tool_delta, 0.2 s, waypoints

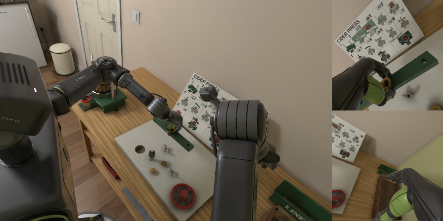R 224 393 266, 0 100 0, 90 0 43, 96, tips 15 -12 123, 21 106 124, 4 106 125, -13 107 122, -28 104 102. L 113 694 624, 0 100 0, -73 0 -68, 26, tips 15 -27 124, 24 -67 125, 7 -68 125, -10 -42 56, -22 -42 51. Base. Camera 856, 8 67 74, 99 -12 0

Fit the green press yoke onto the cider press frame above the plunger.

R500499500 L442500475499500500485t504464485i497520493m499520492r500500500l500500500 B500500500
